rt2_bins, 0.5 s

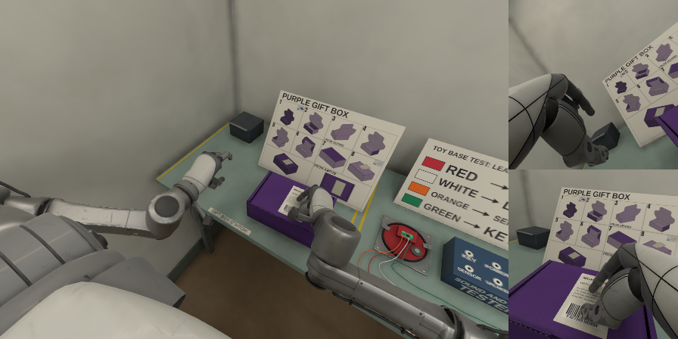R 527 155 103, 16 54 -83, 98 4 21, 9, tips 16 33 134, 16 69 136, 7 47 80, -11 44 71. L 474 377 173, 74 10 -67, -67 -6 -74, 35, tips 13 -16 134, 16 -86 135, 7 -47 80, -11 -44 71. Base. Head 33 46. Camera 121 46 660, 59 38 -72, 54 -84 0

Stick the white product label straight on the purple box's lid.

0 116 128 128 128 128 128 212 128 126 129 128 128 128 128 128 128 128 128 128 128 128 128 128 128 128 170 128 128 128 128 128 128 128 128 128 128 128 128 128 128 128 128 128
